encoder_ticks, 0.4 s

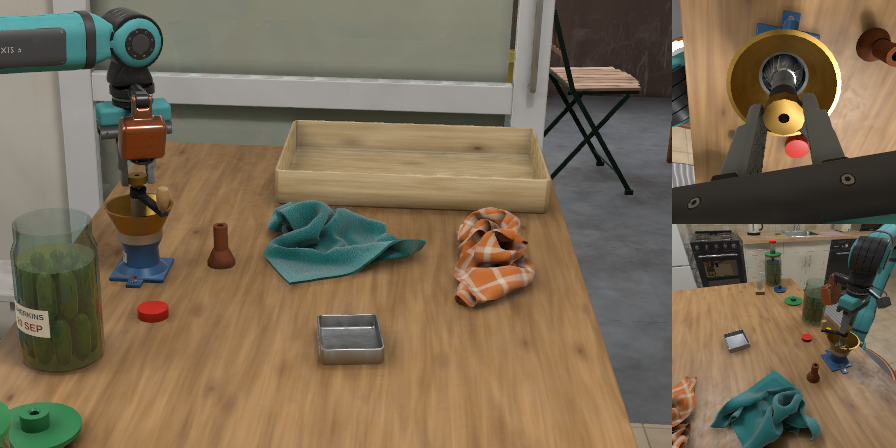R joints -47 -26 119 0 87 103, 290 242 167, 0 0 -100, 83 56 0, 30. Camera 1017 -1317 767, -23 90 -37, 97 25 1
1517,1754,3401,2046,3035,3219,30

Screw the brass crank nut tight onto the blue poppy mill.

1517,1755,3403,2046,3035,3867,0
